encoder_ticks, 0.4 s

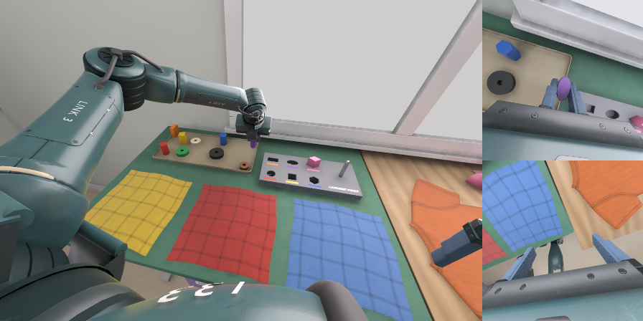R joints 106 69 -89 131 -76 98 -117, 328 -257 965, 0 0 -100, 0 -100 0, 110. L joints 104 30 -121 78 -102 57 71, 643 224 868, 47 14 -87, 27 -96 -1, 21. Torso joints 317. Base. Head 24 41. Camera 106 35 1253, 69 31 -66, 41 -91 0
3250,2834,1030,3535,1186,3161,713,110,3231,2390,668,2940,886,2692,2854,21,317,0,0,2048,2323,2517

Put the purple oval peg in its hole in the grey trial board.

3251,2833,1031,3536,1186,3161,714,110,3216,2424,694,2964,913,2615,2647,0,317,0,0,2048,2322,2517
